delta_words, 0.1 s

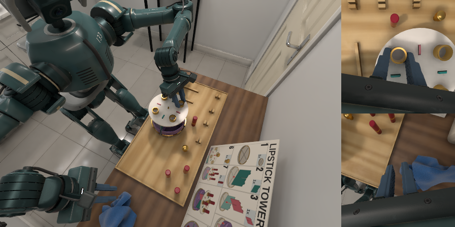R -167 489 25, 47 88 4, 8 0 -100, 14. L 40 550 375, 27 93 -24, -66 0 -75, 27. Base. Camera 701, 0 86 50, 100 0 0

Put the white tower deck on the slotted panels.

R right 0 L right 1 down 1 near 1 open 15 B500500500
